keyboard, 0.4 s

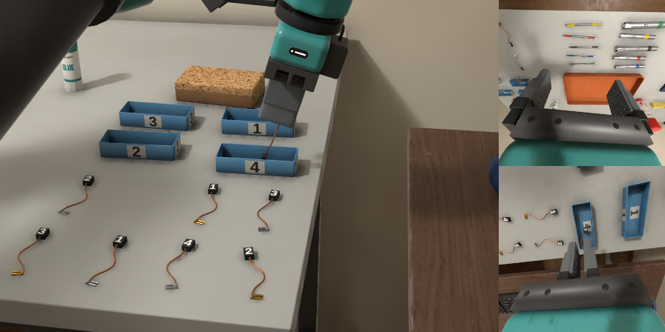R 26 353 751, -27 96 4, 15 0 99, 10. L -477 188 665, 0 100 0, -94 0 34, 94. Camera 432, -1 49 87, 100 2 0

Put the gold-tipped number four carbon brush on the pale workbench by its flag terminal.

R> a16 r23 w3 l1 x2
